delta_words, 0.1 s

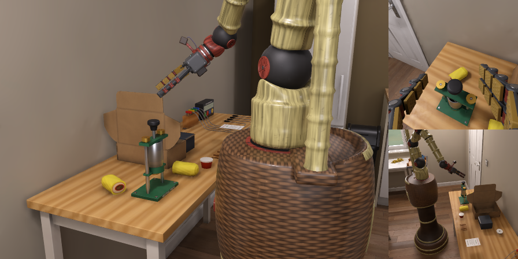R -111 200 1245, -77 64 -5, -6 0 100, 90. Base. Camera 1432, 0 26 96, 100 1 0

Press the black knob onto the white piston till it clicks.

done
